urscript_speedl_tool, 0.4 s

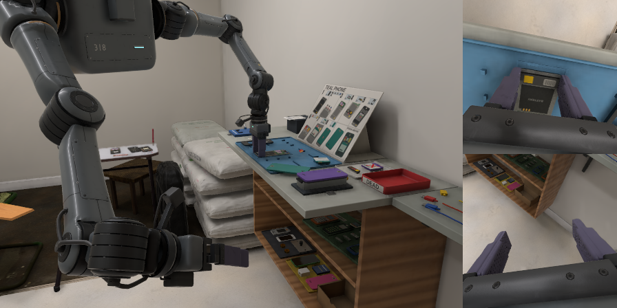R -34 352 524, 59 52 61, 81 -37 -46, 94. L 102 391 1345, 0 100 0, -27 0 96, 57. Base. Camera 412, -1 28 96, 100 3 0

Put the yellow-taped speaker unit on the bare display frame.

speedl(in_tool([0.000, 0.000, 0.000, 0.00, 0.00, 0.00]), a=5) # right
rq_move(0) # right
speedl(in_tool([0.000, 0.000, -0.005, -0.01, -0.02, 0.00]), a=5) # left
rq_move(60) # left
set_base([0.000, 0.000, 0.000])
